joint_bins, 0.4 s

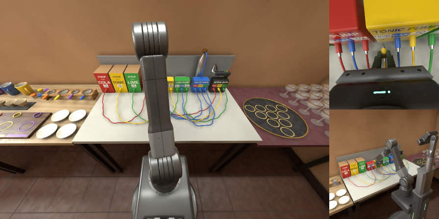R joints -10 39 88 -10 28 18, 656 26 51, 43 0 -90, 0 -100 0, 14. Torso joints 397. Base. Head 0 46. Camera -88 0 600, 70 0 -72, 0 -100 0

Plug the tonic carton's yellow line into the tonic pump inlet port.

129 134 116 133 133 122 1 128 128 128 128 128 128
